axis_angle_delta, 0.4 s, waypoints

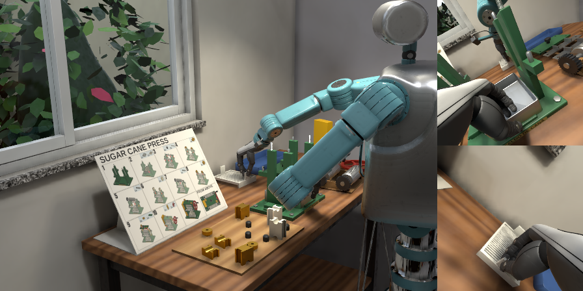R 664 -77 49, 0 0 -100, 100 -7 0, 0, tips 16 40 124, 21 53 125, 5 54 125. L 361 3 50, 6 -24 -97, -100 -1 -6, 20, tips 15 -30 125, 21 -64 125, 4 -64 125. Base. Camera -343 1433 647, 58 -77 -26, -80 -60 -2

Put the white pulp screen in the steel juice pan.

right position: 0.0 0.0 1.8; rotation: -0.04 -0.90 0.43 2.3; thumb: 0.7 4.4 -2.9; index: -0.3 -2.9 -1.7; middle: 0.0 -1.6 -0.9
left position: 2.3 1.9 13.7; rotation: 0.21 -0.11 -0.97 14.7; gripper: 2.8; thumb: 0.0 0.4 0.0; index: 0.0 -0.4 0.0; middle: 0.0 -0.4 0.0
